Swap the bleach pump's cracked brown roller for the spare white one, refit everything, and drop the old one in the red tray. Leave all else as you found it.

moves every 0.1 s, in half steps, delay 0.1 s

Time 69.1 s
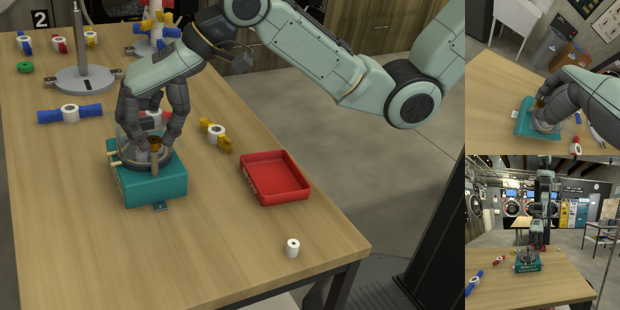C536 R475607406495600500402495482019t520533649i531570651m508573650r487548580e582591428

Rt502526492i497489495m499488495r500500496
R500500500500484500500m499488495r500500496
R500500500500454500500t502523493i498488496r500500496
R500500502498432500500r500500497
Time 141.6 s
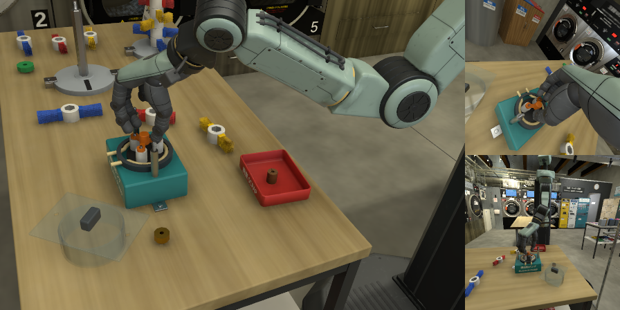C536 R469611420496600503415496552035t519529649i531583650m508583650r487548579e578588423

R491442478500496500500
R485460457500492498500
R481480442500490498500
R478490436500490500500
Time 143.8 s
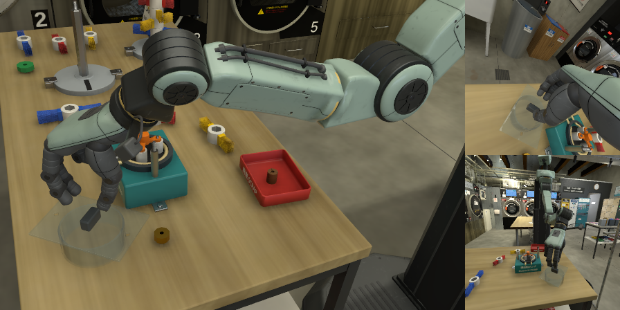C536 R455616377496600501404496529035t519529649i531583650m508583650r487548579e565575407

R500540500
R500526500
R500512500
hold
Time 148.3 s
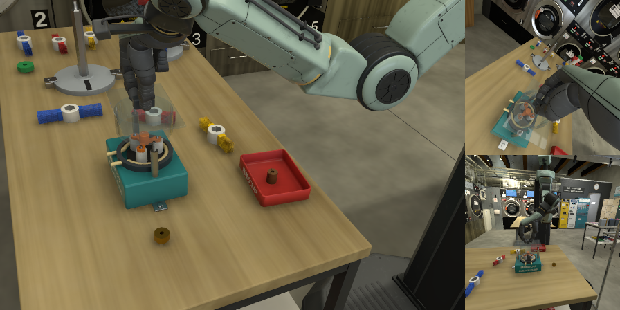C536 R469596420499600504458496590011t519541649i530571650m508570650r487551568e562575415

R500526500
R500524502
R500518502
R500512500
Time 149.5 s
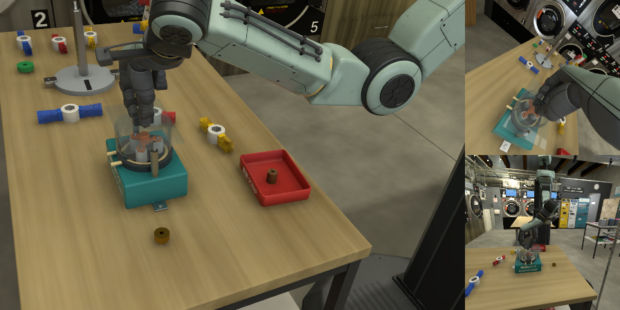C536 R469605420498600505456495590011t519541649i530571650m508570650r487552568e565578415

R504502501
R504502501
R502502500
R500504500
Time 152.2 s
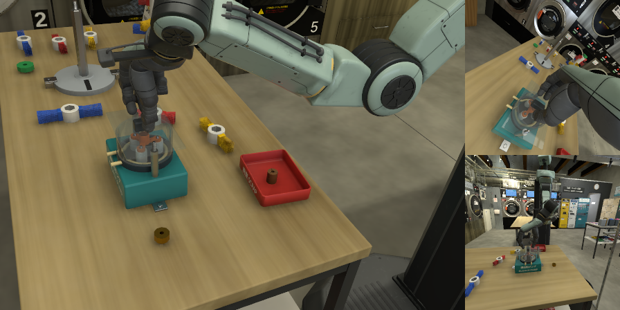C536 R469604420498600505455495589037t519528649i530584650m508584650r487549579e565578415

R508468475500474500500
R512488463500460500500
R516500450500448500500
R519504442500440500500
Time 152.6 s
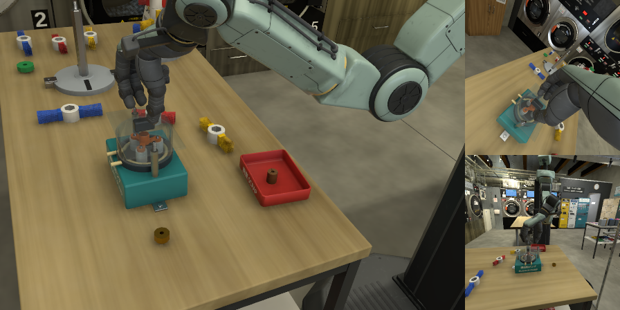C536 R471598414497600504435495575036t519529649i530584650m508584650r487549579e568580415

R522506441498438500500
R520508440498436500500
R520512440498436500500
R520518440498436500500
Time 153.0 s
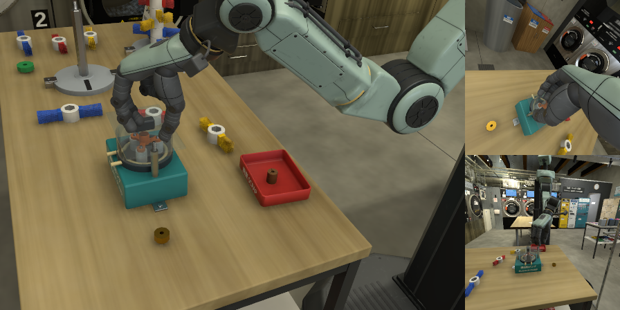C536 R475599400496600503407495536036t519529649i530584650m508584650r487549579e577586416

R517532446498442500500
R516552452498448500500
R515570456498452500500
R513580459498458500500
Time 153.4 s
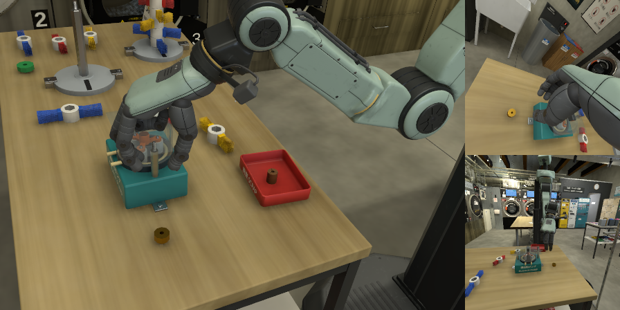C536 R479608389496600501400496494036t519529649i530584650m508584650r487549579e583590419

R511574467498464500500
R508560475498470500500
R507542483498480500500
R504526490498490500500
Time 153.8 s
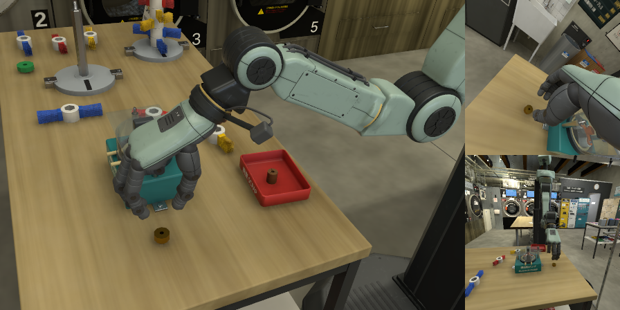C536 R481622382496600500405496469036t519529649i530584650m508584650r487549580e588593421

R503512496498496500500
hold
R500500500
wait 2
R500512500
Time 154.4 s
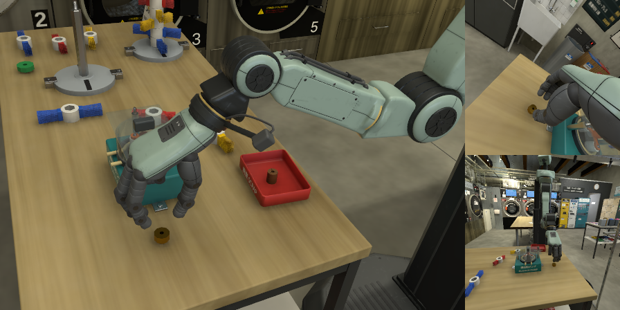C536 R482624381496600499406496466036t519529649i530584650m508584650r487549580e589593422

R500526500
R500540502
R500546502
R500540500
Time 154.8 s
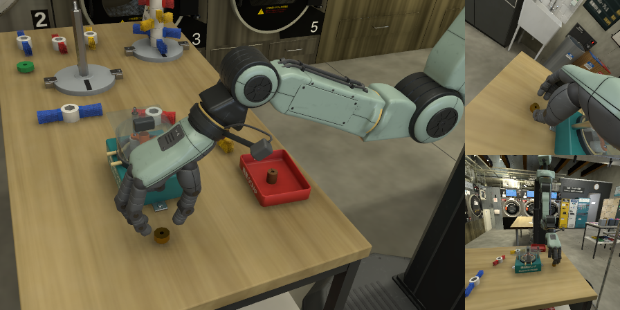C536 R482630381496600499406496466036t519529649i530584650m508584650r487549580e590594422

R500524500
R500510500
hold
R500500500
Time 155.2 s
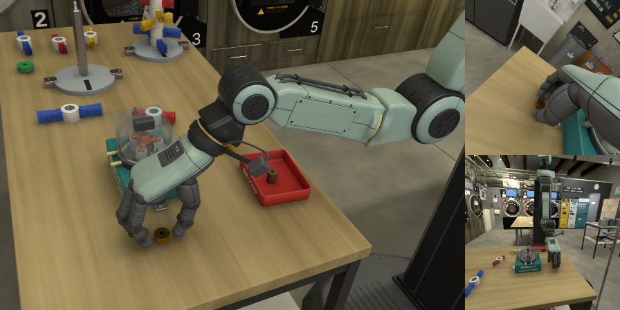C536 R482636381496600499406496466036t519529649i530584650m508584650r487549580e591594423

hold
Rt500502500m500499500
Rt500506500i500496500m500496500
hold
Rt500505500i500496500m500496500
Rt500504500i500496500m500496500
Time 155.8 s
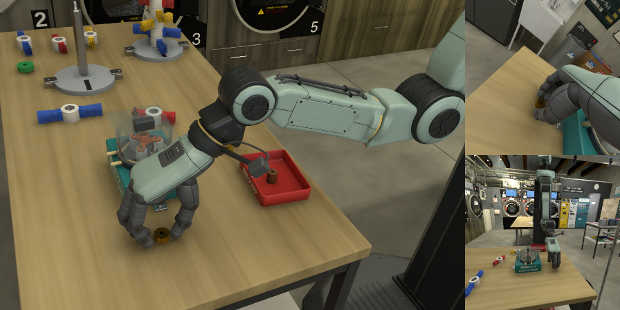C536 R482636381496600499406496466029t519533649i530581650m508581650r487549580e591594423

Rt500504500i500496500m500496500
Rt500505500i500496500m500496500
Rt500505500i500496500m500495500
Rt500500499i500496500m500501500
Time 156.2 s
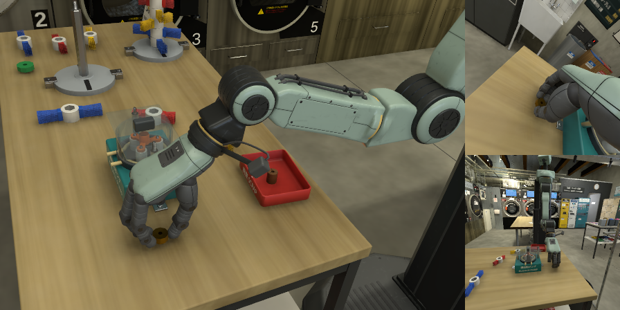C536 R482636381496600499406496466020t520538649i530576650m508577650r487549580e591594423

Rt500504498i500499499m500499499
Rt501510497i499497499m500496498r500500497
Rt501513497
R500498500t501511498i499496499r500500496
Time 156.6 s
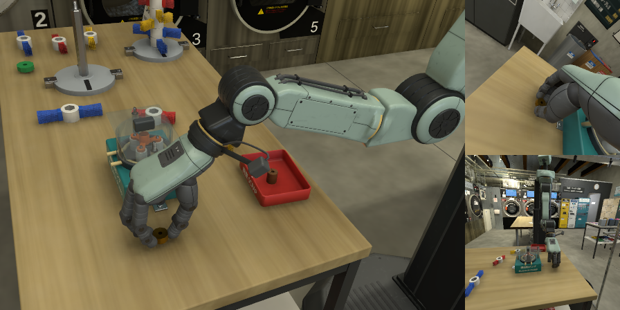C536 R482636381496600499406496466018t520539648i531575650m508576649r487549579e591594423

R500486500i499495498m499495498r500500497
R500468500500498500500t501509497r500500497
R499440504500492500500r500500497
R496418512500484500500i500495499r500501497
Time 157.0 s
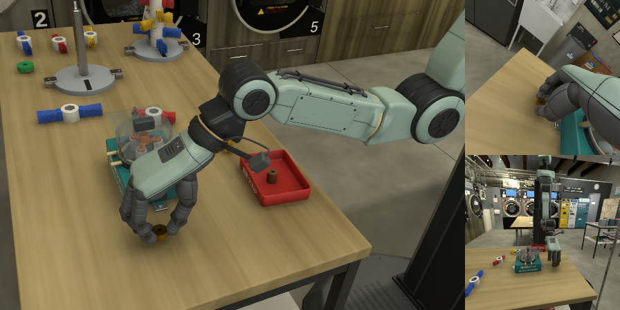C536 R482633381496600499406496465017t520540649i530575649m508576649r487549574e591594423

R495412521500468500500t501510497r500501497
R493420531500452498500t501511497i499494499m500494498r500501497
R490430537500442498500t501513496i499493498r500501497
R489438541500436500500m500493498
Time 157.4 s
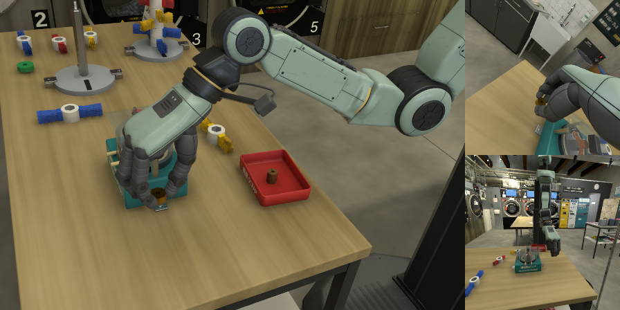C536 R481615385496600498417496445016t520540648i531575650m508576649r487550570e583591425

R489440541500436500500r500501498
R489444541498438498500r500501499
R489458543500434498500
R489474545500432498500
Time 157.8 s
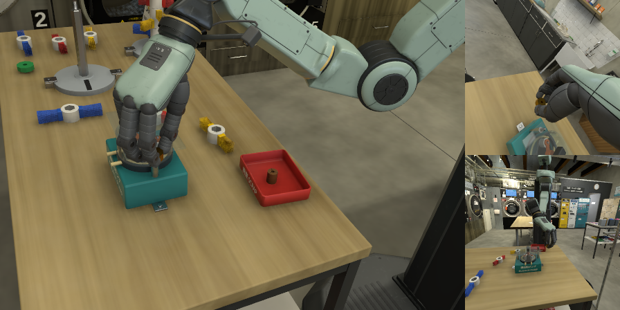C536 R479602394497600496451495413016t520540648i531574650m508575649r487551568e568582430

R489484543500434498500
R492490539500438498500
R493500531500448498500
R494510523500462500500
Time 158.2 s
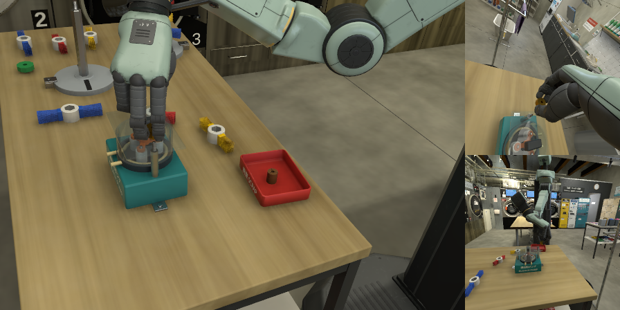C536 R476598403500600496499496400016t520540648i531574650m508575649r487551568e553569435

R498518514500480500500
R499520506500492500500
R500514500
hold
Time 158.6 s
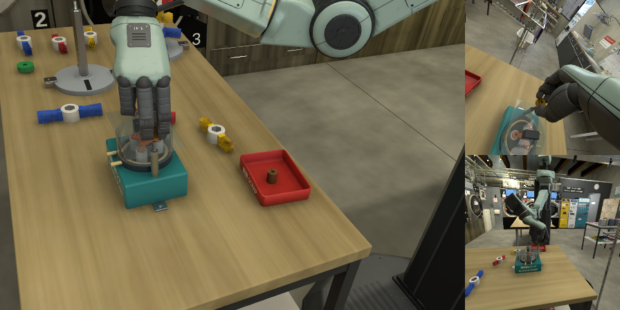C536 R476601406501600495518495402016t520540648i531574650m508575649r487551568e549564436

R500500500
hold
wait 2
R501502504
R501506508
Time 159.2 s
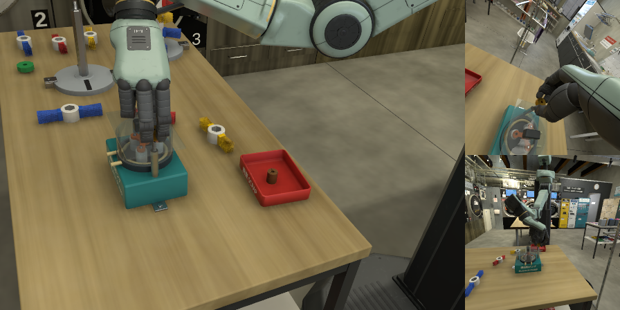C536 R476602406500600496518496402016t520540648i531574650m508575649r487551568e549564436

R501508506
R500508502
R500506500
R500506500
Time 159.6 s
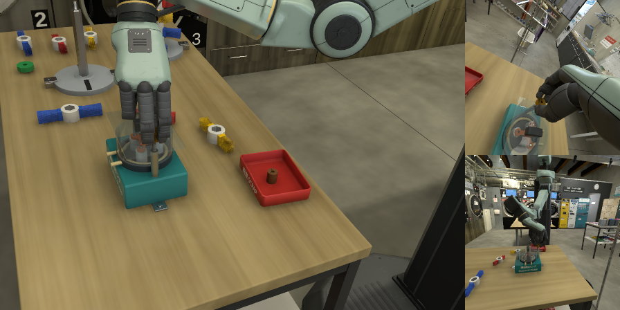C536 R476604407501600496518496402016t520540648i531574650m508575649r487551568e549564437

R500506500
R502506500
Rt500513497i498493498
R500500500
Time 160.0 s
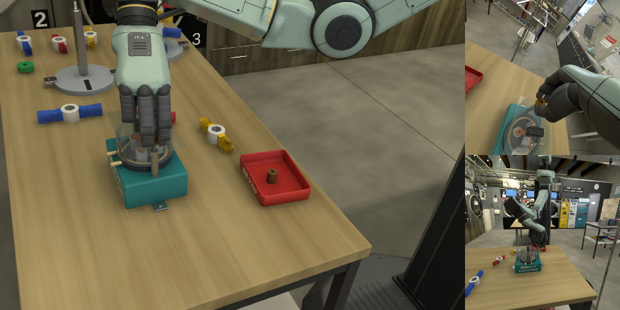C536 R476605407501600496518496402015t520540648i531574650m508575649r487551568e549564437

hold
hold
R500504500
R500506500
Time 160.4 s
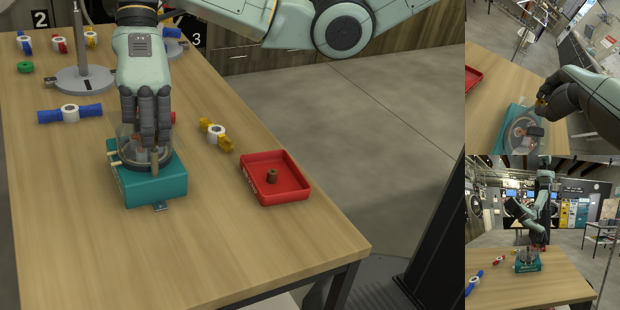C536 R476605407501600496518496402016t519540649i530574650m508575650r487551568e549565437

R500508500
R500506500500506500500
R502502500500528500500
R502500498500552500500
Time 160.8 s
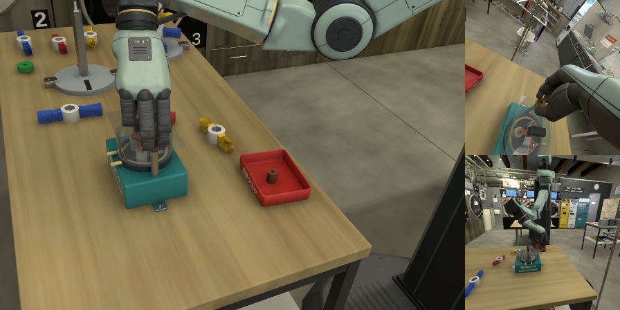C536 R476607407501600496517496401016t519540649i530575650m508575650r487551568e550565437

R502502498500566500500
R502502498500574500500
R503502496500580500500
R503502496500584500500
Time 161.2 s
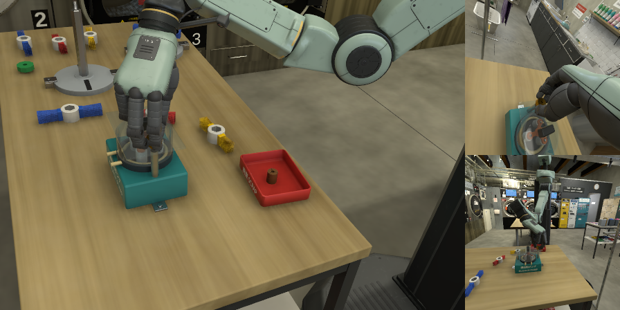C536 R476607407499600496470496405016t519540649i530574650m508575650r487551568e562578437

R503502496500582502500
R501502496500580502500
R501500496500576500500
R499500496502574500500
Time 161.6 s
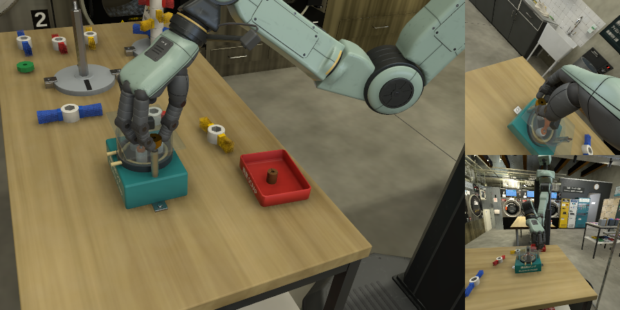C536 R476607407496600497420495440016t518540649i530574650m508575650r487551568e577588433

R499502496502566500500
R500500498502538500500
R498500500502512500500
hold
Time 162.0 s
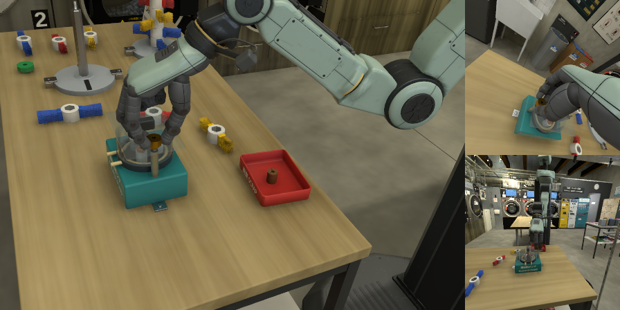C536 R477607406496600499402496481016t518540649i530574650m508575650r487551568e583591428

R500500500
Rt502510497i499496499m500496498
Rt500503499i500499499m500499499
Rt500499500i500501500m500501500
hold
Rt500499500i500501500m500501500
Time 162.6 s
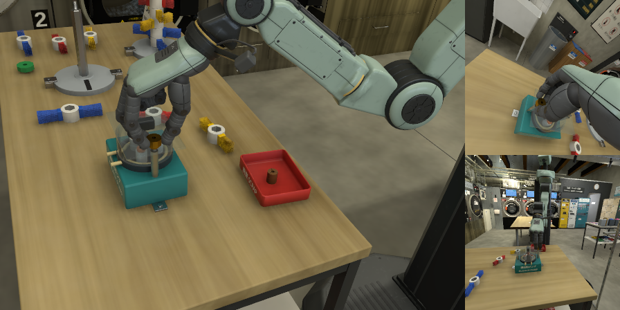C536 R476607406496600499402496482019t518538649i530575650m508576650r487551568e583591428

Rt500499500i500501500m500501500
Rt500497500i500503500m500504500
Rt501491500i500508500m500508500r500499504
Rt501491500i500509500m500508500r500499506
Ri500506500m500504500r500499506
Ri500501500m501500500r500499506
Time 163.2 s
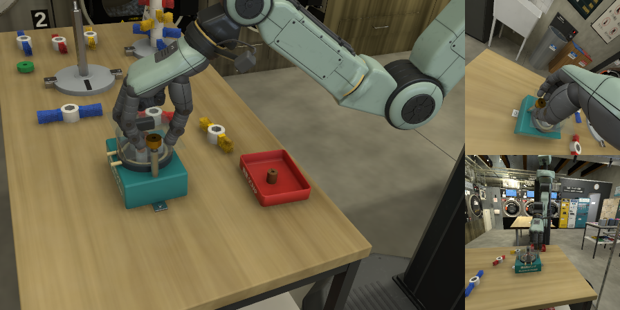C536 R476607406496600500402496482034t519531649i530583650m508584650r487550571e583591428

Rr500499505
R496500499r500499505
R482498497r500499503
R471494493
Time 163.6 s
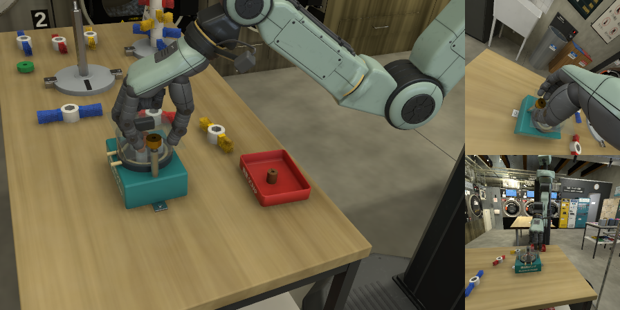C536 R476607406496600500402496482037t519528649i530584650m508584650r487549578e583591428

R478496488
R489498482t501503499
R489500480t502508499
R482500483t503510498
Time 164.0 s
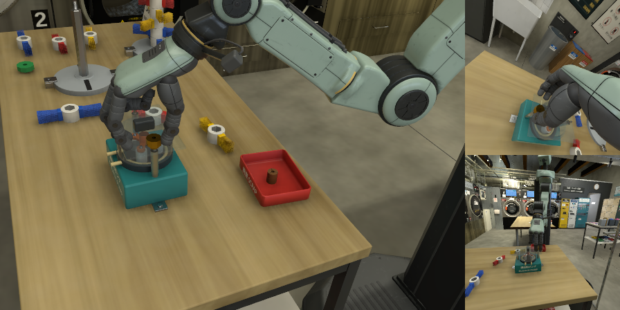C536 R472606404496600500402496482044t517521649i530584650m509584650r487548580e579589427

R477498492t502512498
R476500500t500513498
R478500511t497512498
R481498517
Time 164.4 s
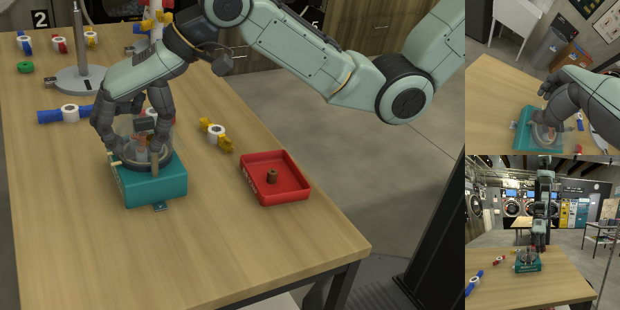C536 R468606401496600500402496482037t524528648i530584650m509584650r487548580e576587425

R488498522t494503499
R496502524t494499500
R504502523t495496501
R511502520t496493502
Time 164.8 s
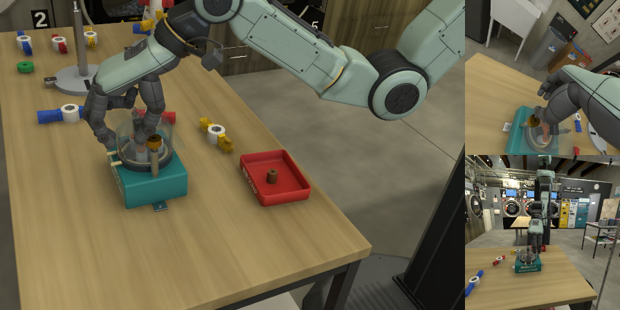C536 R465606405496600499402496482027t521538646i530584650m509584650r487548580e574586427

R518504515t496491502
R523504510t498489503
R524504500t500487503
R524502492t503486503
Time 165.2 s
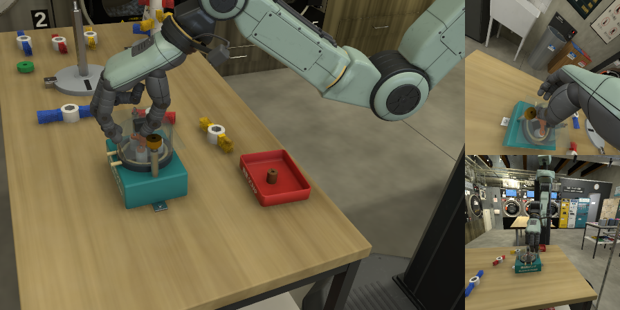C536 R468606409495600500402495482028t515537647i530584650m509584650r487548580e576588428

R521502483t505488502
R514502478t507493501
R506500477t508498500
R498500477t506503499
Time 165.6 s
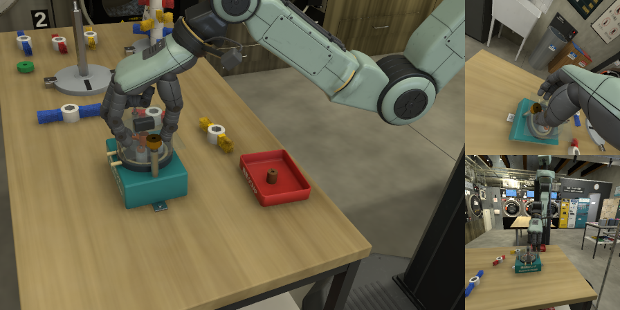C536 R472606406496600500402496482044t516521650i530584650m509584650r487548580e579589427

R491500482t504505499
R484500487t502506499
R481500493t500506499
R478500499t498508499
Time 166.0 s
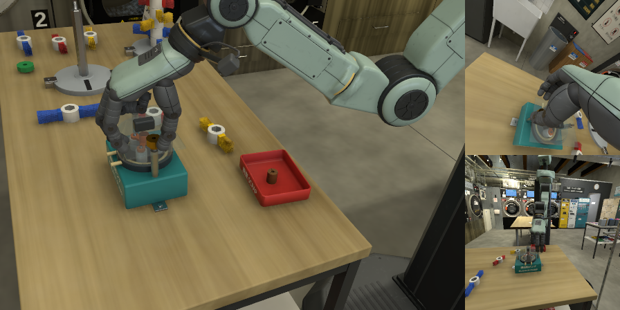C536 R470606402496600500402496482044t523521649i530584650m509584650r487548580e578588426

R479500507t496509499
R481498515t495509499
R486498524t493508499
R493500529t490505499
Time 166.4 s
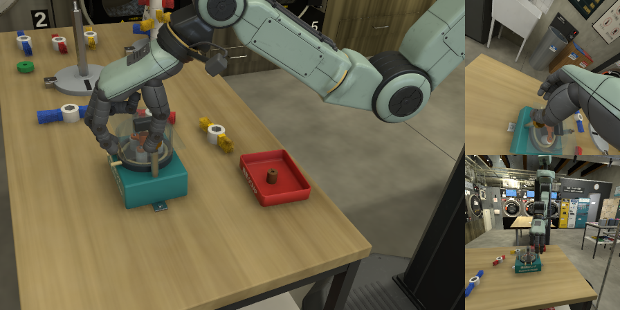C536 R467606402496600499402496482036t527529649i530584650m509584650r487548580e575586426

R504502527t489500500
R513504522t491495501
R520504515t494492501
R523504510t497490501
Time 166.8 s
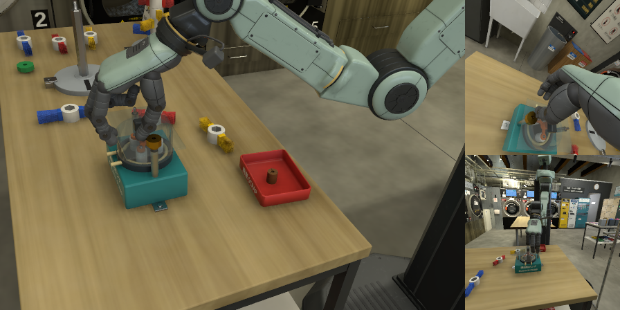C536 R466606407495600499402495482027t517538647i530584650m509584650r487548580e575587427

R524502502t501489502
R523502494t503489502
R519502485t505491502
R513502480t508494501
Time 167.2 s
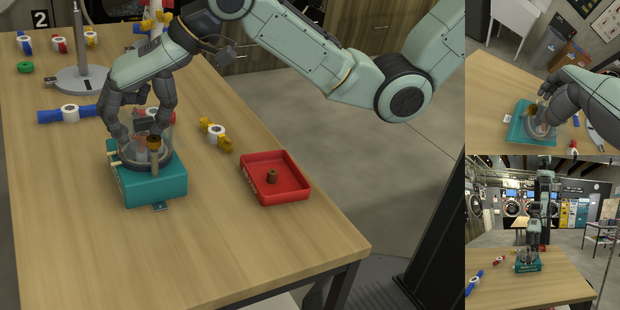C536 R470606408495600500402495482036t512529648i530584650m509584650r487548580e578589428

R506502477t509498501
R498502475t509501500
R491502478t507505500
R484500485t505508500
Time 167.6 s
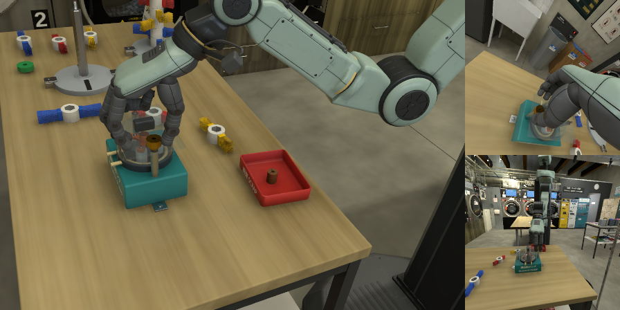C536 R472606404496600500402496482045t519520649i530584650m509584650r487548580e579589427

R481498493t502509499
R480500501t499508499
R481500507t497508499
R481500515t495508499
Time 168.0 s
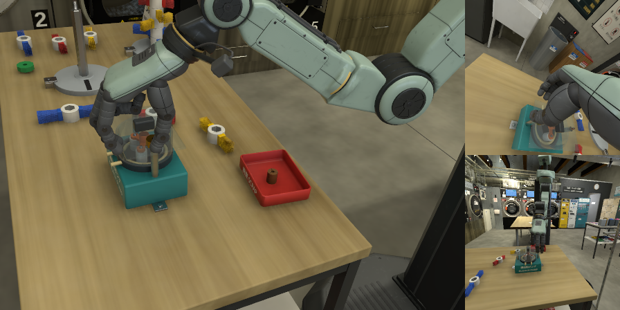C536 R468607401496600500402496482040t526525649i530584650m509584650r487548580e576587425

R488500522t493506499
R496500526t491503499
R504502527t490498500
R513504522t491494501
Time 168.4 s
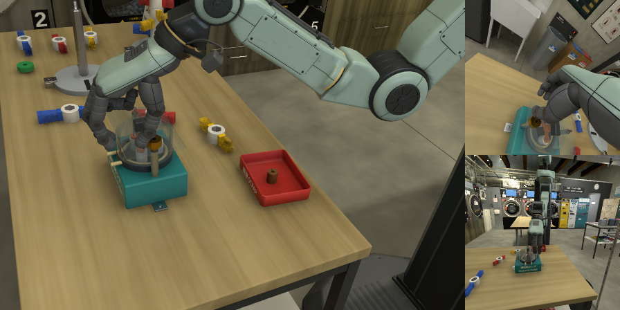C536 R465606404496600499402495482028t524537647i530584650m509584650r487548580e574586426

R520504517t493492501
R523504510t496489502
R524504500t500488502
R523504494t503488502
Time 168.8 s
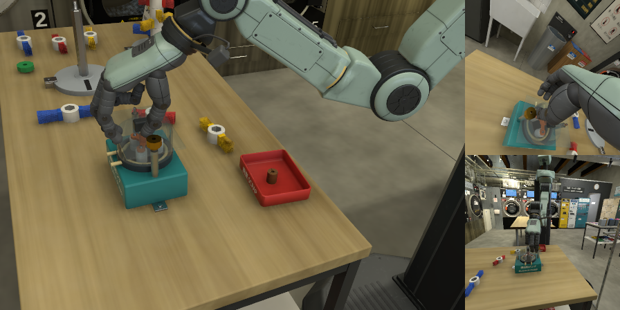C536 R468606408495600500402495482029t514536647i530584650m509584650r487548580e576588428

R521504485t505490501
R515502482t507493501
R508500487t508498501
Rt508502501
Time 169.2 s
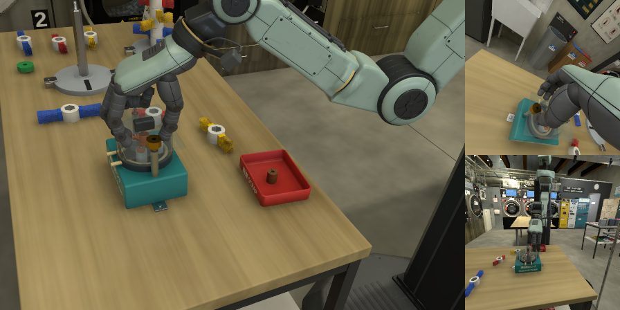C536 R472607407495600500402495482043t514522649i530584650m509584650r487548580e579589428

R500502498t505505500
Rt503506499
R500500498t502507499
R498500489t501508499
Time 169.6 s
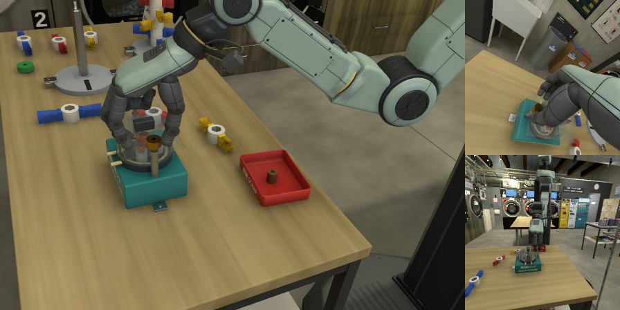C536 R472607406496600500402496482043t521522649i530584650m509584650r487548580e579589427

R495500481t501508499
R489500480t501509499
R482500485t500510499
R477498492t499511499
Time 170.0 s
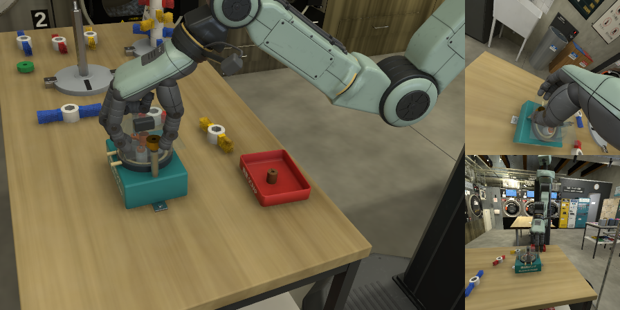C536 R472607403496600500402496482041t522524649i530584650m509584650r487548580e579589426

R476498500
R478500511t496509498
R483500518t495505498
R488500522t493501499
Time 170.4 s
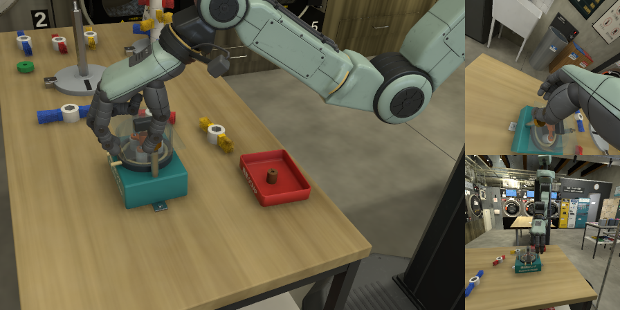C536 R467607402496600499402496482031t525534648i530584650m509584650r487548580e575587425

R494500523t493497500
R502500523t494494501
R511502522t495492501
R518504517t496490502
